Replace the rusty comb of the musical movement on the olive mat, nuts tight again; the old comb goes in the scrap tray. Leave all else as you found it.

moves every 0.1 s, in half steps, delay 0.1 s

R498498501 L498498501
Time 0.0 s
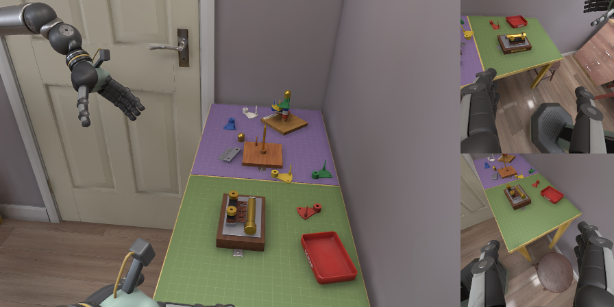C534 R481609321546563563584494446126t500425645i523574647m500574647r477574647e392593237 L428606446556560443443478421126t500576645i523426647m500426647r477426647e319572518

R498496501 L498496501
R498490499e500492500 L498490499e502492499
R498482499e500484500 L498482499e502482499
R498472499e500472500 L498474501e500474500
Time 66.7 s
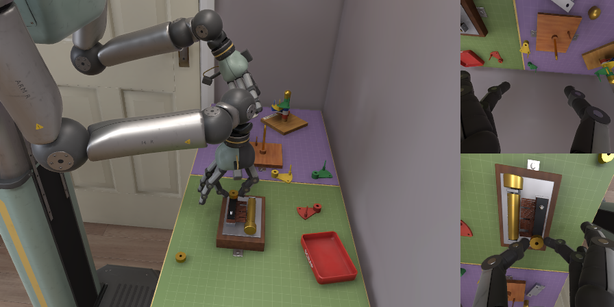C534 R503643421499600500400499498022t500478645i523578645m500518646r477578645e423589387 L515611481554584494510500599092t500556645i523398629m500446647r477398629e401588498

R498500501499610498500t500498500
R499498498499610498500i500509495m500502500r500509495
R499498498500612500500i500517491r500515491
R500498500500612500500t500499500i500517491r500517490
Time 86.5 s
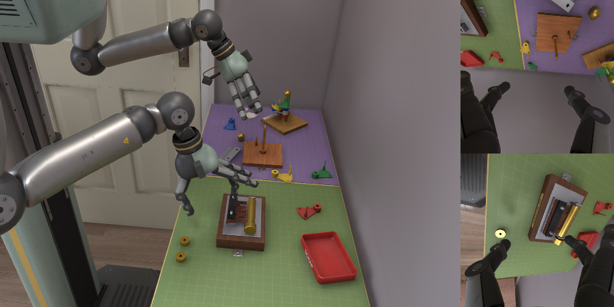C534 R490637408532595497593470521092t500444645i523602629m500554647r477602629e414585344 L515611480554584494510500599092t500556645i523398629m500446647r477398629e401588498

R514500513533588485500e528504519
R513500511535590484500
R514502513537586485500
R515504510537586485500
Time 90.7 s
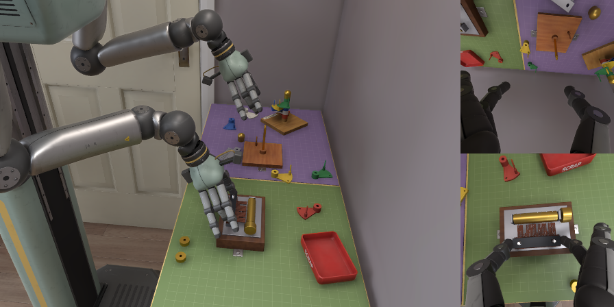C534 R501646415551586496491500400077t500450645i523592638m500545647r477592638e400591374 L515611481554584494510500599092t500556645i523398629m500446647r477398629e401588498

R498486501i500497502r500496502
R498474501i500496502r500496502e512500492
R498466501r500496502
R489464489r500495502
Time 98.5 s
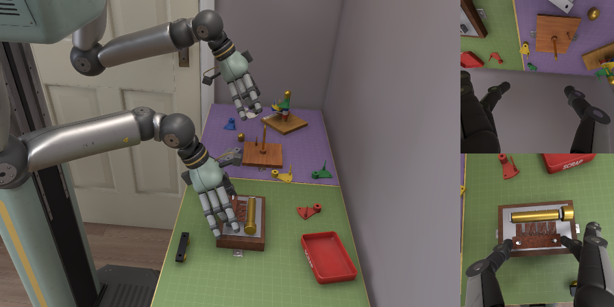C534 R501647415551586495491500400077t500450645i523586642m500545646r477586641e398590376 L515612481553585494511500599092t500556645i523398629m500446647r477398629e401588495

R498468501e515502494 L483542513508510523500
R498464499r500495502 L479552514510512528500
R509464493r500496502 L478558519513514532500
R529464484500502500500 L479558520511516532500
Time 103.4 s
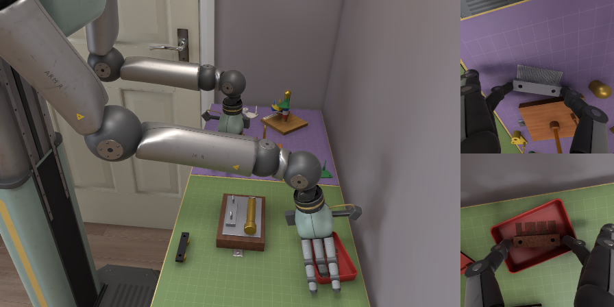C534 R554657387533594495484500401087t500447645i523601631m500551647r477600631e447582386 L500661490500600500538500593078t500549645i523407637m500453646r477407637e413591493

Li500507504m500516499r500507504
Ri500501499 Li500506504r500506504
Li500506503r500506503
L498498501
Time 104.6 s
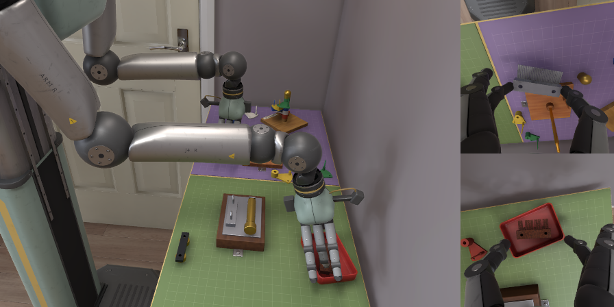C534 R551643384534594494483500401092t500444645i523601631m500554647r477602629e442584383 L500645487500600500524500597078t500549645i523421645m500453646r477421645e412590486

R414454474501498496500e415526457 L496462433496404501500
R401470486500496494500e398524462 L497478430498400501500
R393486496498496492500e393516472 L498492432498400501500
R393496505498498492500e391508474 L498498432496400501500
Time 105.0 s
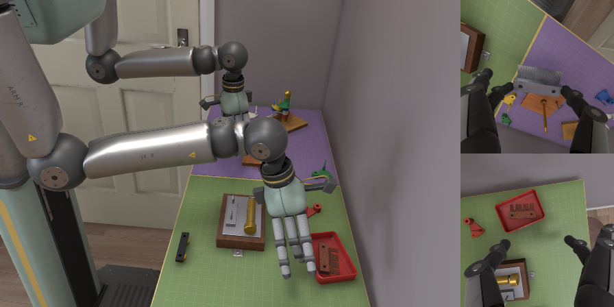C534 R533633378538592495486501401092t500444645i523601631m500554647r477602629e423590374 L500636473500600500457500590078t500549645i523421645m500453646r477421645e414591491

R392500507498498494500 L499498430496400501500
R394500507498496494500 L498498432496402499500
R392500507500496494500 L499498430496400499500
R394500507500498492500 L498498432496402501500
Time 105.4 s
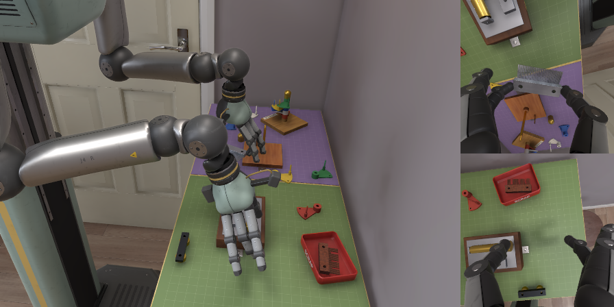C534 R510632380543590495488500401092t500444645i523601631m500554647r477602629e399590368 L500636458500600501407500537078t500549645i523421645m500453646r477421645e421591496

R394508513498498492500e390464477 L498498432496400501500
R399520518498496494500e399458478 L498500432496400499500
R409538525498496494500 L500500432496400499500
R423552536498498494500 L500500434496402501500
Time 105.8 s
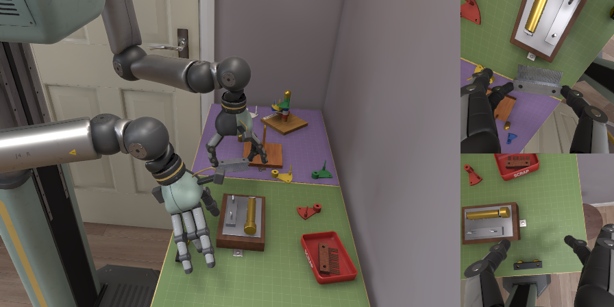C534 R488634382548588496490500400092t500444645i523601631m500554647r477602629e374583364 L500636443500600500407500464078t500549645i523421645m500453646r477421645e431590495

R438560540499498496500 L500504432498400501500
R458556536 L498508434498402501500
R474542528499500498500 L500510440498410499500
R486526518 L500510446498424499500
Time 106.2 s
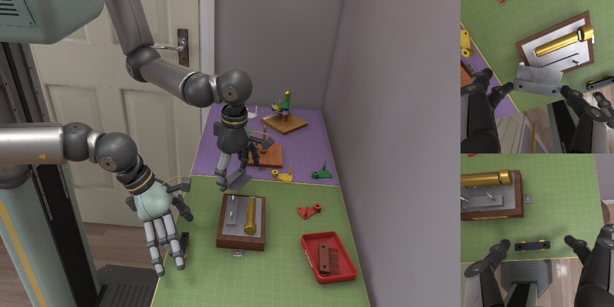C534 R475646390550586496492500400092t500444645i523601631m500554647r477602629e363577367 L501637428499600501456500410078t500549645i523421645m500453646r477421645e442589489

R492512508 L498508463498444499500
L498506478498466499500
L497502490498484501500
hold
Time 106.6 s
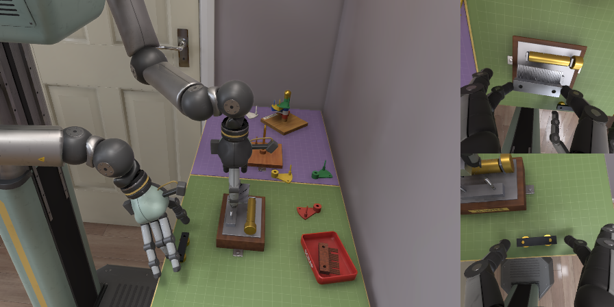C534 R473650392551586496491500400092t500444645i523601631m500554647r477602629e362577368 L501640419500600500498500400078t500549645i523421645m500453646r477421645e445587482

hold
hold
hold
hold
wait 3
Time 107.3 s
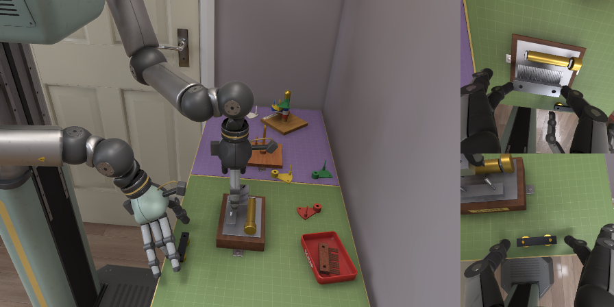C534 R473650392551586496491500400092t500444645i523601631m500554647r477602629e363577368 L501640418500600500500500400078t500549645i523421645m500453646r477421645e445587481

R499498502 L499500502
hold
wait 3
L497500497
L496504493
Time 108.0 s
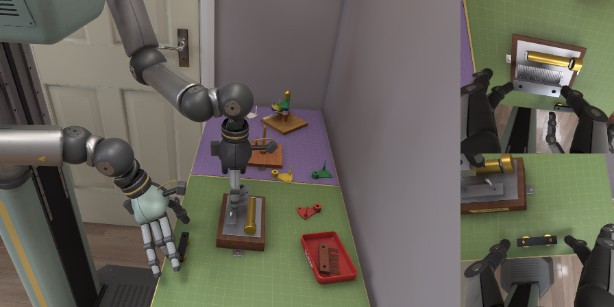C534 R473650392551586496491500400092t500444645i523601631m500554647r477602629e363577368 L501640418500600500500500400078t500549645i523421645m500453646r477421645e445587481

L493504491
L494504493
L496504493
R499500502 L496504493500498500500
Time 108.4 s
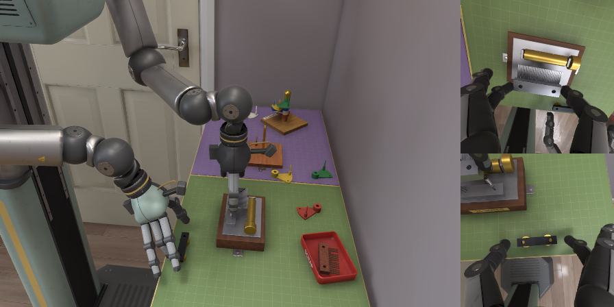C534 R473650392551586496491500400092t500444645i523601631m500554647r477602629e363577368 L500641417500600500500500400078t500549645i523421645m500453646r477421645e445587480

L496504493
L496506495
L498508499
L498510501499500498500
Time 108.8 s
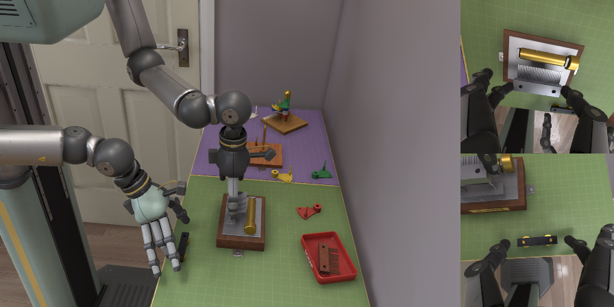C534 R473650392551586496491500400092t500444645i523601631m500554647r477602629e363577368 L499643415499600500501500400078t500549645i523421645m500453646r477421645e444587478

L498510501
L499508502
L499508502
L499510502
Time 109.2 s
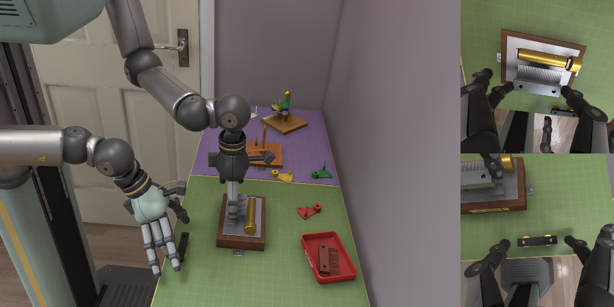C534 R473650392551586496491500400092t500444645i523601631m500554647r477602629e363577368 L499645415500600500501500400078t500549645i523421645m500454646r477421645e443587477

L499510502
L498508501
L498510501
L499510502
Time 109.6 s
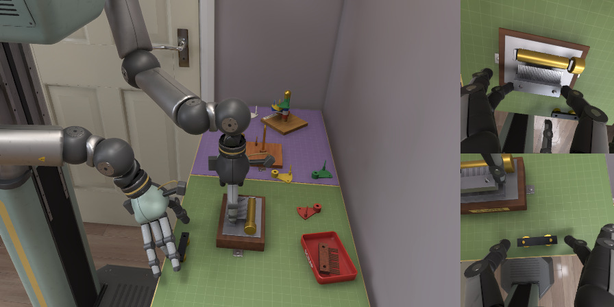C534 R473650392551586496491500400092t500444645i523601631m500554647r477602629e363577368 L499648415500600500501500400078t500549645i523421645m500454646r477421645e441587476

L499508502
L500508500
L500508500
L499504502
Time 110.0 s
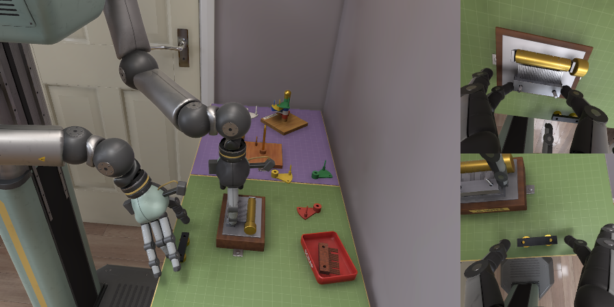C534 R473650392551586496491500400092t500444645i523601631m500554647r477602629e363577368 L499650415500600500501500400078t500549645i523421645m500454646r477421645e440587475

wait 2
L499502502t500493500m500511500
Lt500498500m500504500
Lt500501500m500499500
hold
Lt500501500m500499500
hold
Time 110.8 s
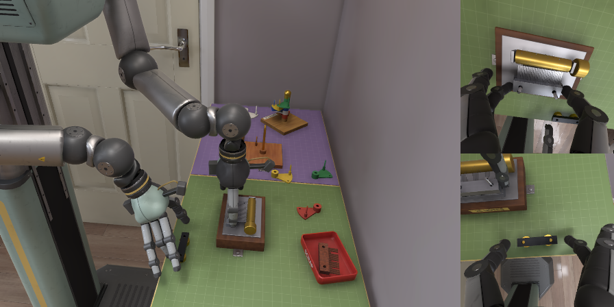C534 R473650392551586496491500400092t500444645i523601631m500554647r477602629e363577368 L499651415500600500501500400081t500551645i523421645m500452646r477421645e440587474

Lt500501500m500499500
hold
R498500501 Lt500501501
R498506501500498500500
R498514501 L498496501t500502500i500496498m500499500r500496498
R500524500e508504490 L498488501t500504500i500487493m500496500r500487493
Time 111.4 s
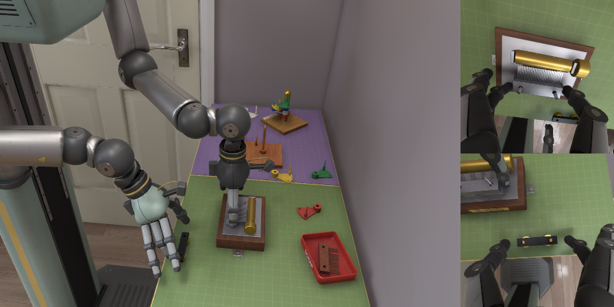C534 R473651392551586496492500400092t500444645i523601631m500554647r477602629e363577368 L499651415500600500501500400083t500552646i523421645m500451646r477421645e440587474

R500528500 L499476502t500505499i500483490m500494500r500483490
R499522502 L497456503i500484490r500484490
R497514503t500504500i500502498m500498500 L497438505i500489492r500489492
Rt500507500m500495500 L499428527498502494500i500493494r500493494
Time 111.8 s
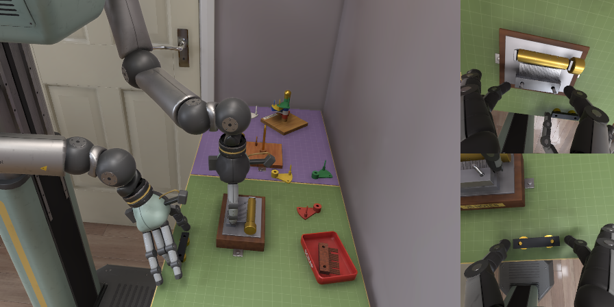C534 R473656392551586496492500400092t500444645i523601631m500554647r477602629e364578367 L500646415500600500501500400092t500556645i523406636m500446646r477406636e442587477

Rt500506500 L503426555499502488500t500499500i500496497r500496497
Rt500503500i500502498m500495500 L506442581499504482500
Rm500495500 L509456601497504476500
Rt500501500m500495500 L512466604497504474500i500498498r500498498
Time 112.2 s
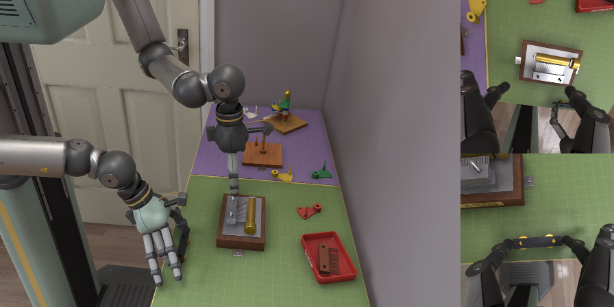C534 R473657392551586496492500400082t500449645i523601631m500549647r477602629e364578367 L501631425510600499499499400094t500557645i523400631m500446646r477400631e449587494

Rt500502500 L513468606499504473500
Rt500501500 L512468604499504473500e473480605
Rt500504500i500501499m500492500r500497503 L512468604499504473500
Rt500508500i500497502m500487499r500495504 L514466604501504473500
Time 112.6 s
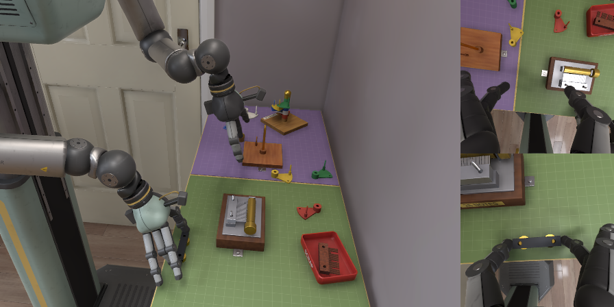C534 R473657392551586496492500400080t500449645i523600631m500547647r477602629e364578367 L505624448529596497496498400093t500556645i523398629m500446646r477398629e444584519

Rt500509500i500494505m500487499r500494505 L513466598501504473500
Rt500511500i500493505m500486499r500494505 L511472578500504477500
Ri500495503m500486499r500494505 L509480556500502484500
Rt500511500i500496503r500493505 L510482545500502485500
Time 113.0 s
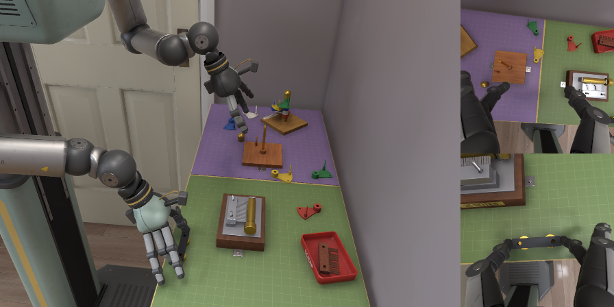C534 R473657392551586496492500400078t500450645i523593637m500545646r477597634e364578367 L508617469546589495492498400093t500556645i523398629m500445646r477398629e425583527

Ri500494504r500493504 L509486541503500487500
Ri500494504m500485499r500493504 L505492534501498489500e411504388
Ri500498501r500493504 L504496524500500494500e440498411
Ri500499500r500493504 Le471496454
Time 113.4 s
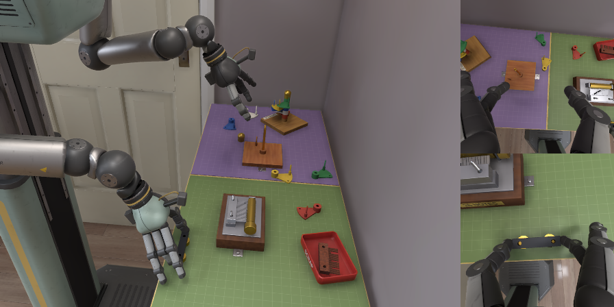C534 R473657392551586496492500400077t500450645i523587641m500545646r477588640e364578367 L510613478554584495491499400093t500556645i523398629m500445646r477398629e401588503

Ri500499500r500493504 Le494498493
Ri500497502r500493503 Le500498500
Ri500495502 L498500501
hold
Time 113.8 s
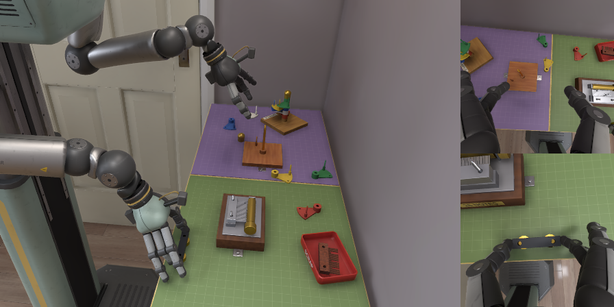C534 R473657392551586496492500400077t500450645i523585642m500545646r477580644e364578367 L510614479554584495490500400093t500556645i523398629m500445646r477398629e398588498

hold
Ri500496501
hold
hold
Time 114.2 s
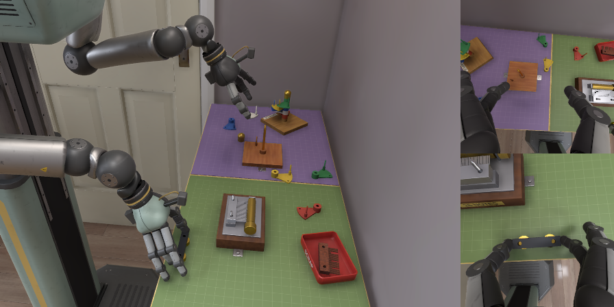C534 R473657392551586496492500400077t500450645i523580644m500545646r477577645e364578367 L510614479554584495490500400093t500556645i523398629m500445646r477398629e397587496

L500500500
hold
L499498498
hold
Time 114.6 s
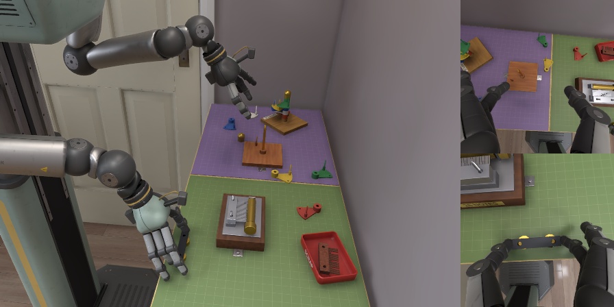C534 R473657392551586496492500400077t500450645i523577645m500545646r477577645e364578367 L510614479554584495490500400093t500556645i523398629m500445646r477398629e397587496

hold
R500488500
R500472500
R501448504
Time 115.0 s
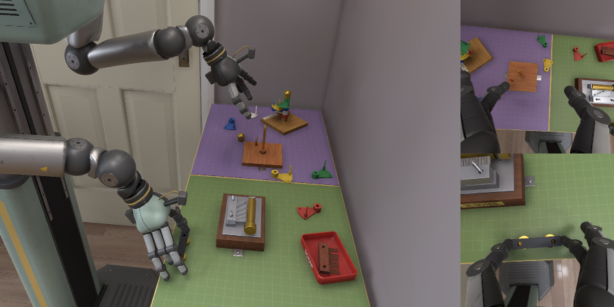C534 R473656392551586496492500400077t500450645i523577645m500545646r477577645e364578367 L510614479554584495491500400093t500556645i523398629m500445646r477398629e398587497

R509430510
R531428529
R555436549
R570460566500502500500e583540575
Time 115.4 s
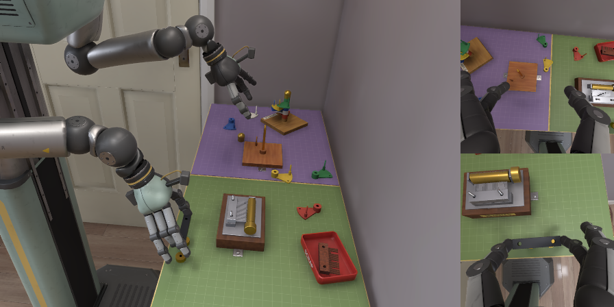C534 R476643395551586496492500400077t500450645i523577645m500545646r477577645e365579371 L510614479554584495491500400093t500556645i523398629m500445646r477398629e398587497

R578480572
R572498565
R559510554500502500500
R540516539
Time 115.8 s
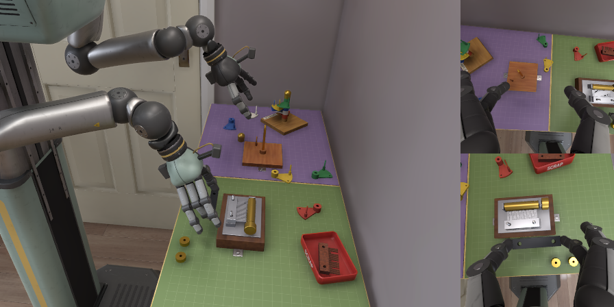C534 R492638409551586496492500400077t500450645i523577645m500545646r477577645e383586386 L510614479554584494491500400093t500556645i523398629m500445646r477398629e398587497

R520514521
R508506508500500500500
L498498499
R498500499
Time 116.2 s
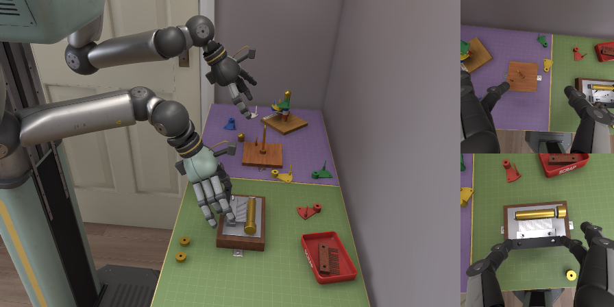C534 R498641415551586495491500400077t500450645i523577645m500545646r477577645e389587392 L510614479554584494490500400093t500556645i523398629m500445646r477398629e397587497

hold
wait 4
R498498499
R497498497
hold
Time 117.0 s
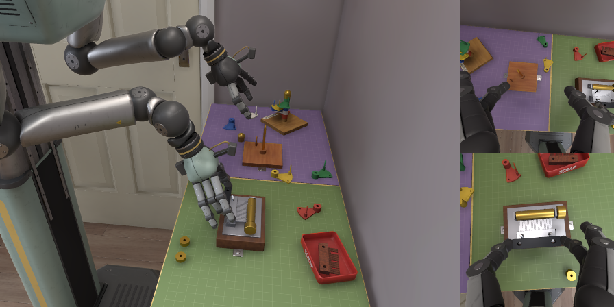C534 R498641415551586495491500400077t500450645i523577645m500545646r477577645e389587392 L510614479554584494491500400093t500556645i523398629m500445646r477398629e397587496

hold
hold
R500500500
R504500499
R508498500
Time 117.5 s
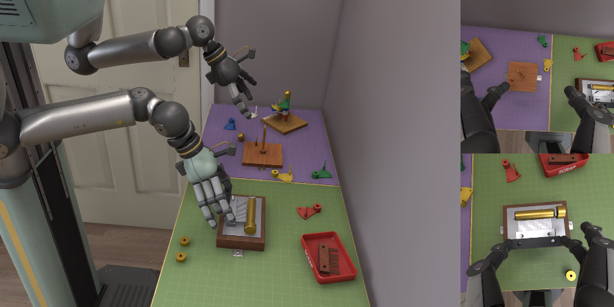C534 R498641415551586495491500400077t500450645i523577645m500545646r477577645e389587392 L510614479554584494491500400093t500556645i523398629m500445646r477398629e397587496

R510498499
R510500499e513504494
R508500500500502500500e515506487
R506502498e513506488
